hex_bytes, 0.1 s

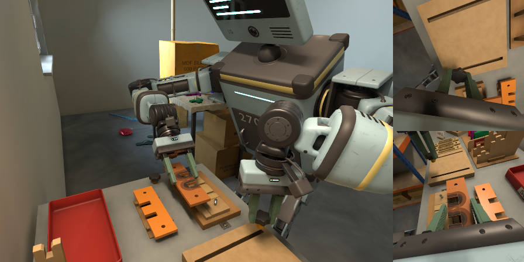R -20 362 540, 37 60 -71, -88 -1 -47, 55. L 150 345 379, -1 100 0, -100 -1 1, 30. Base. Camera 453, 1 38 92, 100 -4 0

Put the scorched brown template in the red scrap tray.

80294B80D7CF7FB82498F800800800800800800D04800800800
